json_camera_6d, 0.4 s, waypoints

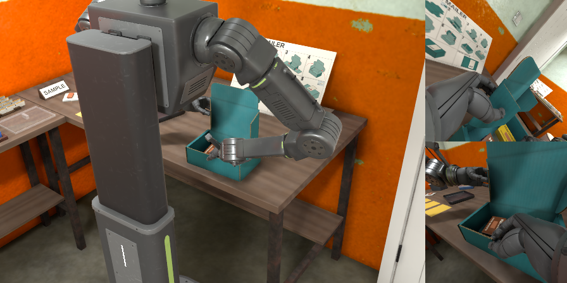R -8 55 1518, -60 48 64, 43 -48 77, 0, tips 14 35 103, 18 45 104, 2 44 104, -11 42 102, -23 44 92. L -2 -105 1588, 60 53 -59, -79 33 -51, 26, tips 9 -22 103, 18 -61 105, 4 -61 104, -10 -58 102, -23 -60 92. Base. Camera 879, -3 -86 -51
{"right": {"position": [-0.008, 0.055, 1.518], "rotation": [-0.674, -0.734, -0.081, 0.429, -0.478, 0.767], "gripper": 0.000, "thumb": [0.014, 0.035, 0.103], "index": [0.018, 0.045, 0.104], "middle": [0.002, 0.044, 0.104], "ring": [-0.011, 0.042, 0.102], "little": [-0.023, 0.044, 0.092]}, "left": {"position": [-0.002, -0.105, 1.588], "rotation": [0.075, -0.778, -0.623, -0.793, 0.332, -0.511], "gripper": 0.026, "thumb": [0.009, -0.022, 0.103], "index": [0.018, -0.061, 0.105], "middle": [0.004, -0.061, 0.104], "ring": [-0.010, -0.058, 0.102], "little": [-0.023, -0.060, 0.092]}, "base": [0.000, 0.000, 0.000]}

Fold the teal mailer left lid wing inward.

{"right": {"position": [-0.008, 0.059, 1.520], "rotation": [-0.673, -0.736, -0.075, 0.432, -0.473, 0.768], "gripper": 0.000, "thumb": [0.013, 0.059, 0.090], "index": [0.016, 0.035, 0.098], "middle": [0.003, 0.036, 0.100], "ring": [-0.009, 0.038, 0.100], "little": [-0.023, 0.044, 0.092]}, "left": {"position": [0.004, -0.111, 1.586], "rotation": [0.090, -0.788, -0.609, -0.698, 0.386, -0.603], "gripper": 0.008, "thumb": [0.013, -0.027, 0.103], "index": [0.018, -0.059, 0.105], "middle": [0.004, -0.059, 0.104], "ring": [-0.010, -0.056, 0.102], "little": [-0.023, -0.058, 0.092]}, "base": [0.000, 0.000, 0.000]}
